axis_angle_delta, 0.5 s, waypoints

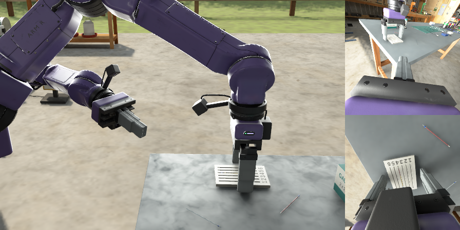R 426 -586 15, 0 0 -100, -72 -69 0, 94. L 350 -354 51, 7 -97 -25, -100 -7 0, 0. Camera -102 -956 411, 62 68 -40, 74 -68 -1

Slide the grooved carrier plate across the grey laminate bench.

right position: 0.0 0.0 -0.6
left position: 0.0 0.0 -0.1; rotation: 0.35 -0.86 -0.37 0.5
